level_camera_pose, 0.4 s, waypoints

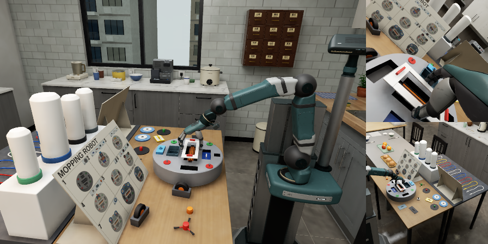R 50 517 976, -2 100 0, -99 -2 11, 70, tips 15 4 124, 24 89 126, 6 89 126. Base. Camera 1495, 1 37 93, 100 -2 0
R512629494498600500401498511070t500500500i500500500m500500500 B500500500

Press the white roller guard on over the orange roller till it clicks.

R513632497499600502400499510056t500505500i500498500m500496500
